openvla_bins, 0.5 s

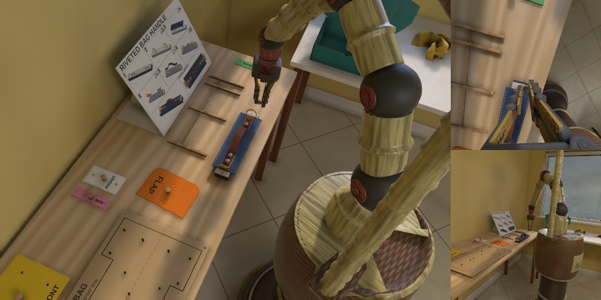R 124 -181 1470, -6 58 81, 99 12 -1, 12. Base. Camera 1172, 7 -58 -81

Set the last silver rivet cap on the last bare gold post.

101 165 110 129 121 118 14 128 128 128
